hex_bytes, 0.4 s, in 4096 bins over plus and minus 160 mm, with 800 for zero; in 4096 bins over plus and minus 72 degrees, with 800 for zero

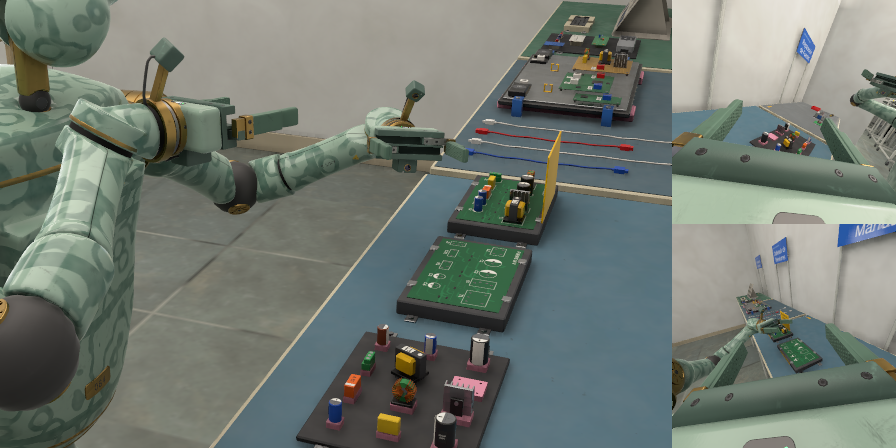R -95 323 1079, 69 6 72, 72 -10 -69, 110. L 140 466 1349, 23 -16 -96, -97 -10 -21, 110. Base. Camera 1541, 0 40 92, 100 -1 0

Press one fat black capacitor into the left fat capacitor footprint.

80080080080080080000069E81AC7C7037377EC000800800800
